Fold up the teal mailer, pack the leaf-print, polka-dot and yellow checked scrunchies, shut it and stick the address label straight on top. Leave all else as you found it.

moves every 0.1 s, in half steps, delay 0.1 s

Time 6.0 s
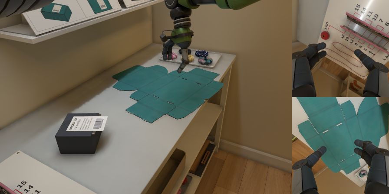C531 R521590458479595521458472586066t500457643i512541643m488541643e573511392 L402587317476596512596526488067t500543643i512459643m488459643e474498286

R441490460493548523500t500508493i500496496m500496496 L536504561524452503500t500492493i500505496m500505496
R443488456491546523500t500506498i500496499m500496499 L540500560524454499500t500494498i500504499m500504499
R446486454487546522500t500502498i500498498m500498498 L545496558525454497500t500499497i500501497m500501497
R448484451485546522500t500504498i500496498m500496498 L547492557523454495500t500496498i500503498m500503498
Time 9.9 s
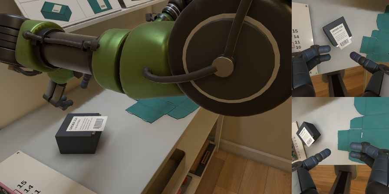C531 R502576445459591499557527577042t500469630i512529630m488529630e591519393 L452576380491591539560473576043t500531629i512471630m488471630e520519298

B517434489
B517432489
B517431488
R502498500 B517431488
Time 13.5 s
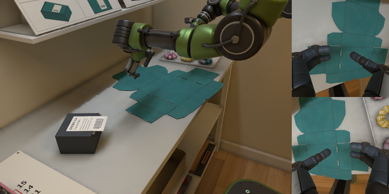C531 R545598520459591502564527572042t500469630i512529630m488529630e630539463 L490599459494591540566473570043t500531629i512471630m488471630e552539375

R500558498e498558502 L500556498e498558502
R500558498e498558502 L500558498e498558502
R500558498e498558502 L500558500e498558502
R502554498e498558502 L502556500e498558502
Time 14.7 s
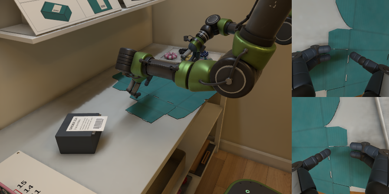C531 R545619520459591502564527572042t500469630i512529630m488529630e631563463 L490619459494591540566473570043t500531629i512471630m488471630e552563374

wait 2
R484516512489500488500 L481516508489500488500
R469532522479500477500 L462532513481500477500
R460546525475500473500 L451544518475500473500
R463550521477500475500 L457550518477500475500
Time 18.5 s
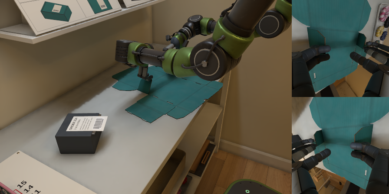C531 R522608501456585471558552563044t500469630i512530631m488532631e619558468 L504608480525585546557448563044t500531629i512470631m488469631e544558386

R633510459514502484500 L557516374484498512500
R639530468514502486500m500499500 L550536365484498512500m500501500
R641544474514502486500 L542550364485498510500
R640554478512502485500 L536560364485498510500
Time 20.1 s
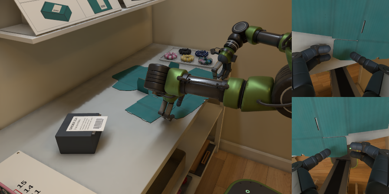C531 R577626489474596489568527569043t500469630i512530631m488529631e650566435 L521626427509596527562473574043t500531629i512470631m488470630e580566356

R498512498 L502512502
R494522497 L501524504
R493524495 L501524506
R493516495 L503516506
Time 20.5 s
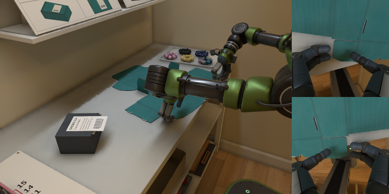C531 R577627489474596489568527569043t500469630i512530631m488529631e650566436 L521627427509596527562473574043t500531629i512470631m488470630e579566356

R491508489 L509506509
R488502484 L515504512
R490498485 L515500512
R493494491 L511496508m500499502
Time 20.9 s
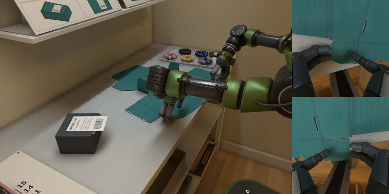C531 R575629487474596489568526569043t500469630i512529630m488530631e650566436 L522629429508596527562474574043t500531629i512470631m488471629e579566356

R497486496 L507488505
R497476496 L508480503
R495462491498500502500 L509464505502500498500m500503500
R492450487495500505500m500496500 L511450508504502497500m500505499
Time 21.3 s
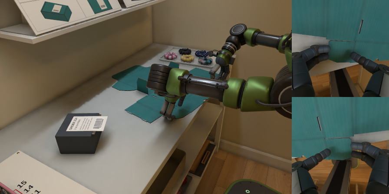C531 R575627487474596489568526569045t500469630i512531631m488532631e651566436 L522627429508596527562474574046t500531629i512470631m488466632e579566356

R487438480490498513500m500496499 L518438517512502489500m500507499
R480434471483498518500i500497500m500495499 L527432524520502485500m500509498
R471436462479496523500 L536434535527502479500m500511498
R462444453474496525500i500496500m500494499 L545442544529504478500m500514497
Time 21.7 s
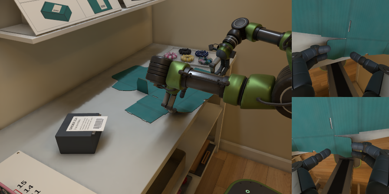C531 R572618484469594484566533568045t500469630i512532631m488532631e651566435 L525618432513594532561467572047t500531629i512470631m488462632e580566355

R455460444472496529500i500496500m500494499 L553460554531504476500m500516497
R450480437470496528500 L559480560532504474500m500513499
R448500435470496530500m500496500 L561502561534504474500
R448518435472496529500m500498501 L559516558532504474500m500500503
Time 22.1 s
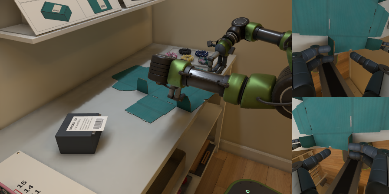C531 R565611476457586472559550564039t500469630i512524628m488527630e652566435 L532611440525586545558450564039t500531629i512470631m488479627e580566355

R452536439477498523500i500506504m500500501 L553534554525502481500m500496504
R455548448i500503501m500502501 L548548549518500486500m500495503
R462560455 L541560542509500493500m500494503
R469564462m500503501 L536564535m500494502
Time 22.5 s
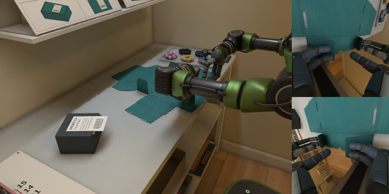C531 R557616467448577462551563558041t500469630i512529631m488526630e652566436 L540616448533577555553437556040t500531629i512470631m488477630e578566355

R479550473m500503501 L523550523m500494501
R490526487 L513526512m500494501
R504490501504500497500m500503501 L501490496495498505500
R511462510507500493500m500503501 L492460487491498507500m500494502
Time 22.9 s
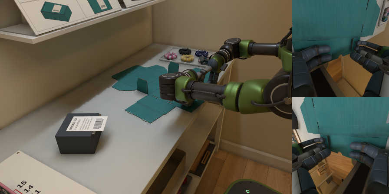C531 R554622464448577462551563558042t500469630i512529631m488527630e651566437 L543622452533577555553436556042t500531629i512470631m488473630e577566356

R519426521512502487500 L481426477486498512500
R522402529518504484500t500496501i500504501m500507502 L476402471484498514500t500496500i500504500m500504500
R507414525524504483500t500488512i500513512m500515513 L490414468484498514500t500488500i500512500m500510499
R479442519532506486500t500486516i500512515m500511515 L508436467488498515500i500512500
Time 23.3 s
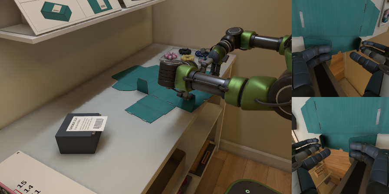C531 R557613467453582468556556561046t500468630i512530632m488532632e653566435 L541612449528582550556444561041t500529629i512472631m488470632e579566354

R451472518538508487500t500489513i500508512m500506511 L525460463492500515500t500489500i500512500m500513499
R433492517544508490500i500505506m500503506 L534474456494500515500t500498499i500502499m500504499
R426510522550508491500 L537490446494502517500t500492496i500506497m500509497
R428524525552508491500 L538508441493502519500t500499500i500501500m500501500
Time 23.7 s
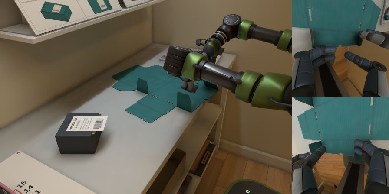C531 R550608470459590486562539569072t500455645i512543646m488544646e652566437 L543606443521586546560452564019t500518629i512483630m488482631e584565349

R431538531552510491500m500500501 L534530440493502519500t500493497i500506498m500506498
R435546534551510493500 L528548443496502518500t500501502i500500501m500501501
R436552538551510493500m500499500 L517560452496502518500t500496499i500503499m500504499
R438554538551508493500 L507568461496502516500t500502502i500499501m500500501
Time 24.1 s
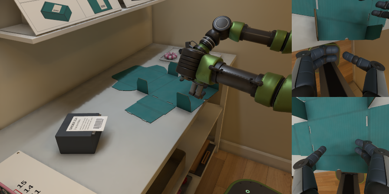C531 R540614476464592513567516573073t500455645i512545647m488545647e648566441 L548610434513589543565460565011t500514628i512487629m488486629e592562342

R445550537547508492500 L499568476496504514500i500499501
R454544530541506493500 L494562487496504512500
R469528520 L493544495m500499501
R485516510516502500500 Lt500501501
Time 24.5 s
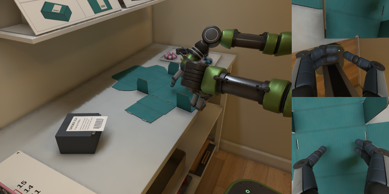C531 R531622482469588536570495571073t500455645i512545647m488544647e642566444 L548620430507591541569466564012t500515629i512486630m488486630e595561340

R496504503506502501500
L500502500
hold
hold
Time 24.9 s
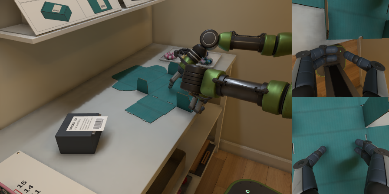C531 R530623483470586540571492570073t500455645i512545647m488544647e640566444 L547623430506591540569467564013t500516630i512486630m488486631e595561340

hold
hold
hold
L502500500
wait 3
R500508500 L497498504
R500518498 L495498505
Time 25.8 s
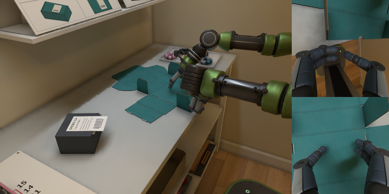C531 R530623483470586540571492570073t500455645i512545647m488544647e640566444 L547623430507591540569467564013t500516630i512486630m488486631e594561340

R500524498 L493498507
R500526498 L491500507
L491500507
R504520501 L489498509
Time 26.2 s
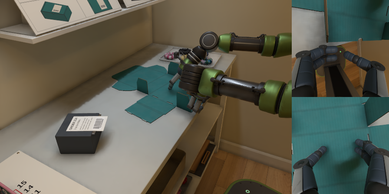C531 R529625483469586540571493570071t500456645i512545647m488545647e640566444 L546623432506591541569467564013t500516630i512486630m488486631e593562341

Rt500498501 L486486514
L479470519498500500500
Rt500497501m500499500 L474460525498500498500
R504520501501500496500 L470456528
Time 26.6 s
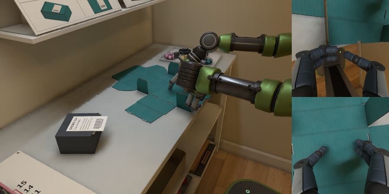C531 R529625483468586540571493571071t500456645i512545647m488545647e640566444 L544620433507591540569467564013t500516630i512486630m488486631e592562343

Rt500496501 L465458532498500498500
L461462537498500498500
L456468541496500497500i500499501
L454474542
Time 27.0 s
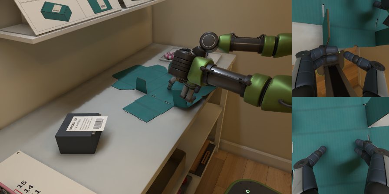C531 R529625483468586540571494570072t500455646i512545647m488544646e640566444 L539614438508592539568466565013t500516630i512486630m488486631e587564346

L452484544496500497500
Rt500497500 L451494546
L449502546499502496500i500495504
Rm500501501 L449508546499502496500i500493505
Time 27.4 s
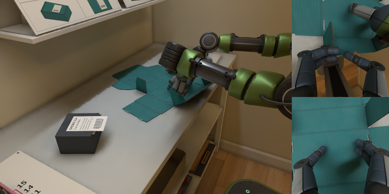C531 R529625483467585540571494570073t500454646i512545647m488543646e640566444 L533611444508592538568467566011t500516630i512491627m488486631e581565352

L450510544i500491506
L452512542i500489507
L454516540499500496500i500487508
Rt500498500m500502501 L457522539499500496500i500488507
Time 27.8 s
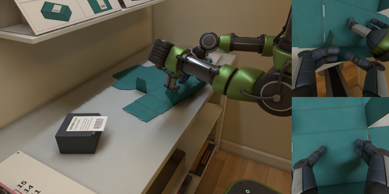C531 R529625483468586541571494570073t500454645i512545647m488543646e640566444 L526611450509592537568467565011t500516630i512489629m488487629e573566359

L467522532i500490505m500497502
L479518521m500496503
Rm500502501 L492504513i500495501m500495504
Rt500498501 L503486508i500498500
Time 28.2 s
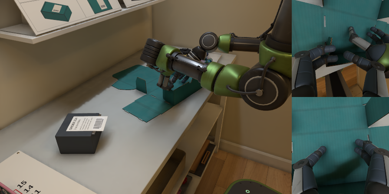C531 R529625483468586541571493570072t500455645i512545647m488544647e640566444 L521612455510593536568467566015t500516630i512481634m488488628e567566365

L507458507i500499499m500495505
L506436503t500504500i500499497m500491503
Rm500502500 L484452486498498500500t500513500i500493497m500482502
L458486468496498499500t500514500i500491497m500482499
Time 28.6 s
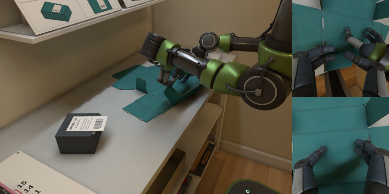C531 R529625483468586540571494570072t500455646i512545647m488544647e640566444 L521606456511593536568466566020t500517630i512479633m488481633e566566365

Rt500497500 L436520453494496499500m500491498
L427540444494496499500m500498498
Rm500503501 L425548442494494499500m500502499
L425550440492494501500
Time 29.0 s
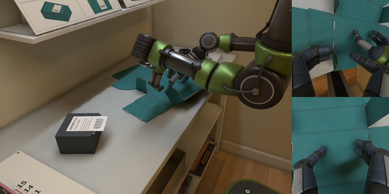C531 R529625483468586540571494570072t500455646i512545647m488544646e640566444 L512608449510593534566468568043t500530630i512471630m488469631e564566366

L425550440492494501500
L426550438492494501500
L426552438492494501500
L425552440
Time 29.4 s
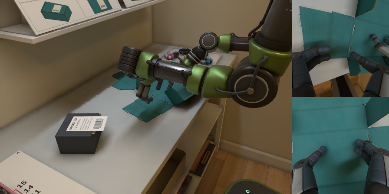C531 R529625483468586540571494570072t500455646i512545647m488544647e640566444 L501616440509595531564470571043t500530630i512470630m488470631e560565367

L429550442494496501500
L434546447494496501500
L455534462
L475518478496498499500
